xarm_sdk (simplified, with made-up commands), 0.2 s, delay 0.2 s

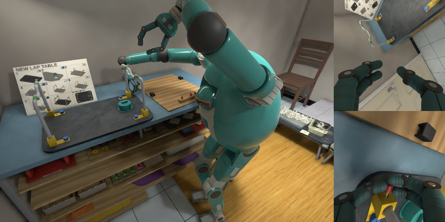R 487 -460 886, -21 44 -87, -59 66 47, 4, tips 0 -13 130, 12 6 130, -12 11 131. L 415 -3 1304, 76 -1 -65, -61 34 -71, 27, tips 0 23 145, 12 -21 147, -12 -21 147. Base. Camera 476 726 1466, -16 -83 -54, -98 20 -1
right.set_servo_cartesian([486.5, -459.6, 886.0, 151.5, 6.8, -142.0])
right.set_gripper_position(25)
right.move_thumb(0.0, -12.5, 130.4)
right.move_index(11.5, 5.7, 129.5)
right.move_middle(-11.5, 11.0, 130.8)
left.set_servo_cartesian([415.4, -2.8, 1303.9, -132.4, 14.5, -103.4])
left.set_gripper_position(182)
left.move_thumb(0.0, 22.9, 145.4)
left.move_index(11.5, -21.1, 146.6)
left.move_middle(-11.5, -21.2, 146.6)
base.move(0.0, 0.0, 0.0)

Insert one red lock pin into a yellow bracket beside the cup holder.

right.set_gripper_position(62)
right.move_thumb(0.0, -16.0, 130.2)
right.move_index(11.5, 9.2, 129.5)
right.move_middle(-11.5, 14.4, 130.8)
left.set_servo_cartesian([415.6, -2.7, 1303.8, -132.4, 14.5, -103.4])
left.move_index(11.5, -20.8, 146.5)
left.move_middle(-11.5, -21.0, 146.6)
base.move(-0.2, 0.0, 0.0)
